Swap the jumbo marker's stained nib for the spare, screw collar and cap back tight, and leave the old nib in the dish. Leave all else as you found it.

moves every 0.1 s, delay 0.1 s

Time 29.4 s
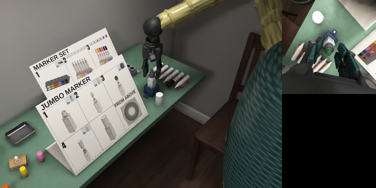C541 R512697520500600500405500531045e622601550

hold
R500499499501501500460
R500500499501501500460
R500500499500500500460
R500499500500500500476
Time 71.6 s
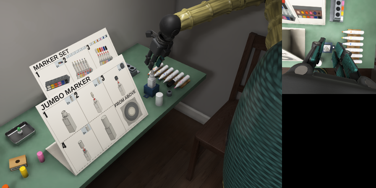C541 R514682520475593526585508552032e640613548

R520509494485544505500
R518512495486545504500
R516514495487545503500
R515515495488545502503
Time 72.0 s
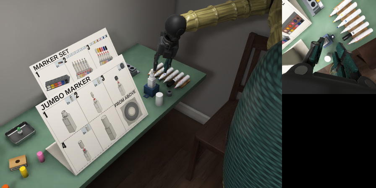C541 R523686518481596519597522487036e648625546

R513515496488545502500
R511516497489546501500
R510517497490546500500
R509518497491546499503
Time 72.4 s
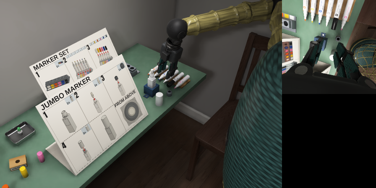C541 R529693516488599512564516425039e651630544

R508520497492546499500
R507522497493546498500
R505523498494546497500
R503522498495538497500
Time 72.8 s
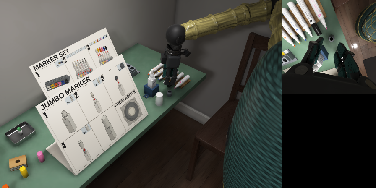C541 R533702515496600505500505400042e650629545

R502519499497526498500
R501513499498515499503
R500505499
hold
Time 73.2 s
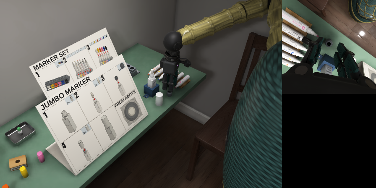C541 R534710515500600500458500409045e645623547

R500499500
hold
hold
hold
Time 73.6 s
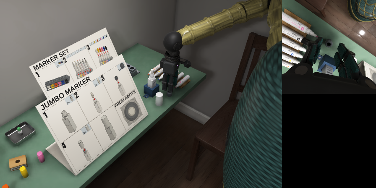C541 R534711515500600500458500409045e646623546

R500508499
R501516499
R501520500
R500520500
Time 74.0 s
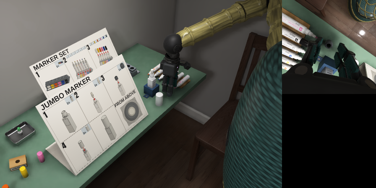C541 R534714515500600500458500409045e644621547

R500516500
R500510499
R501505499
hold
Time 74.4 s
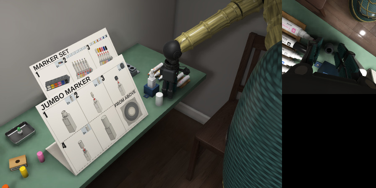C541 R534721515500600500458500409045e638615548

hold
R499499499500500500460
R499499499500500500460
R500499500500500500460
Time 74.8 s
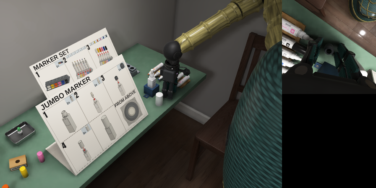C541 R534722515500600500458500409044e638615548

R500499500500500500471
hold
hold
R500500499
